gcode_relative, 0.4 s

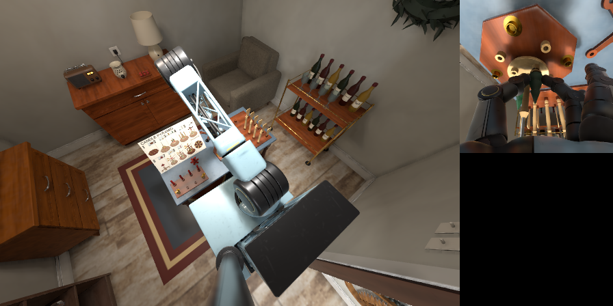R 586 -183 111, -5 -33 -94, 97 -23 3, 19, tips 0 -23 175, 30 100 175, 0 19 177, -30 103 173. Camera -5 166 1150, 40 -28 -87, -57 -82 0

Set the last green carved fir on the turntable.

G91 G1 X0.0 Y-0.4 Z-8.1 A0.0 B0.0 C0.0 S4.2
